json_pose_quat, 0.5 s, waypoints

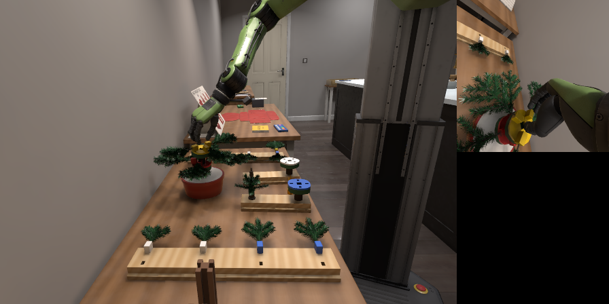R 241 -615 937, -17 -33 -93, 90 -44 -1, 26, tips 15 26 124, 24 67 125, 6 67 125, -10 40 66. Base. Camera 968 -191 1170, -86 -39 -32, -40 92 -5
{"arm": {"position": [0.241, -0.615, 0.937], "rotation": [0.095, 0.834, 0.519, -0.161], "gripper": 0.026, "thumb": [0.015, 0.026, 0.124], "index": [0.024, 0.067, 0.125], "middle": [0.006, 0.067, 0.125], "ring": [-0.010, 0.040, 0.066]}, "base": [0.000, 0.000, 0.000]}

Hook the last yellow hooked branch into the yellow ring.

{"arm": {"position": [0.280, -0.622, 0.961], "rotation": [0.115, 0.828, 0.531, -0.136], "gripper": 0.027, "thumb": [0.015, 0.026, 0.125], "index": [0.024, 0.068, 0.125], "middle": [0.006, 0.066, 0.125], "ring": [-0.010, 0.041, 0.065]}, "base": [0.000, 0.000, -0.001]}
